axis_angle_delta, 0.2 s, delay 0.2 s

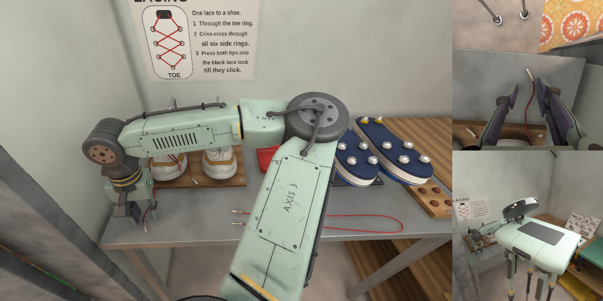R 578 96 35, 0 0 -100, 18 98 0, 36. Base. Head -17 41. Camera 237 -25 516, 72 -22 -66, -29 -96 0

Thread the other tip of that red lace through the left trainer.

position: -0.1 0.6 -0.2; rotation: 0.00 0.00 1.00 12.2; gripper: 1.8
base: 0.0 0.0 0.0
